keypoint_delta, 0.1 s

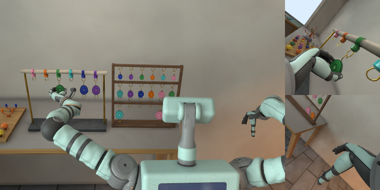R 529 683 1016, 0 100 0, -8 0 100, 81, tips 13 -10 103, 18 89 104, 3 90 105. L -409 664 1275, -7 0 100, 100 0 7, 40, tips 13 -12 105, 17 -65 106, 3 -64 106. Base. Camera 1707, 3 47 88, 100 -6 0

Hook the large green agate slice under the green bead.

R500500500500500500500500500 L500500500504500500495500500t500501500i500499500m500499500
